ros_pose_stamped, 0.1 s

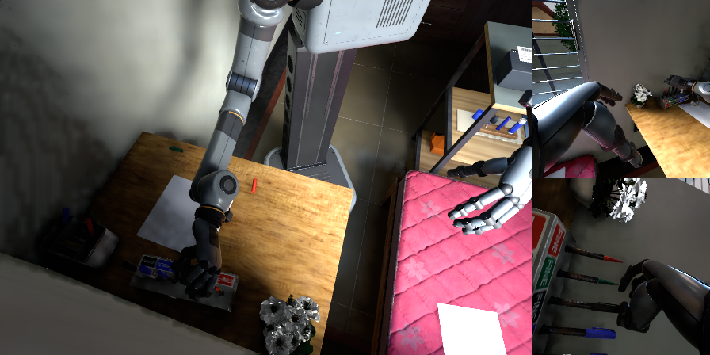R 549 -514 153, 48 -83 -29, 87 41 29, 6, tips 11 31 106, 25 63 109, 6 44 75, -13 40 67. L 520 48 266, -20 -60 -77, -83 52 -19, 96, tips 17 13 122, 29 -106 123, 6 -107 125, -18 -107 121. Base. Camera 686 -356 754, -50 10 -86, 21 98 -1
right_pose: {position: {x: 0.5491, y: -0.5136, z: 0.1527}, orientation: {x: 0.501, y: 0.628, z: -0.214, w: 0.556}}
right_gripper: {position: 0.0058}
right_thumb: {thumb_x: 0.0110, thumb_y: 0.0312, thumb_z: 0.1059}
right_index: {index_x: 0.0254, index_y: 0.0631, index_z: 0.1092}
right_middle: {middle_x: 0.0056, middle_y: 0.0438, middle_z: 0.0747}
right_ring: {ring_x: -0.0131, ring_y: 0.0402, ring_z: 0.0666}
left_pose: {position: {x: 0.5197, y: 0.0481, z: 0.2659}, orientation: {x: 0.428, y: -0.838, z: 0.235, w: 0.242}}
left_gripper: {position: 0.0960}
left_thumb: {thumb_x: 0.0169, thumb_y: 0.0126, thumb_z: 0.1220}
left_index: {index_x: 0.0291, index_y: -0.1060, index_z: 0.1235}
left_middle: {middle_x: 0.0056, middle_y: -0.1069, middle_z: 0.1246}
left_ring: {ring_x: -0.0180, ring_y: -0.1070, ring_z: 0.1210}
base: {forward: 0.0000, left: 0.0000, turn_left: 0.000}

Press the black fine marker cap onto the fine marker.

right_pose: {position: {x: 0.5515, y: -0.5168, z: 0.1514}, orientation: {x: 0.504, y: 0.631, z: -0.209, w: 0.551}}
right_gripper: {position: 0.0116}
right_thumb: {thumb_x: 0.0253, thumb_y: 0.0248, thumb_z: 0.1088}
right_index: {index_x: 0.0249, index_y: 0.0632, index_z: 0.1092}
right_middle: {middle_x: 0.0056, middle_y: 0.0438, middle_z: 0.0748}
right_ring: {ring_x: -0.0131, ring_y: 0.0403, ring_z: 0.0668}
left_pose: {position: {x: 0.5221, y: 0.0455, z: 0.2651}, orientation: {x: 0.429, y: -0.838, z: 0.233, w: 0.243}}
base: {forward: 0.0000, left: -0.0001, turn_left: 0.000}
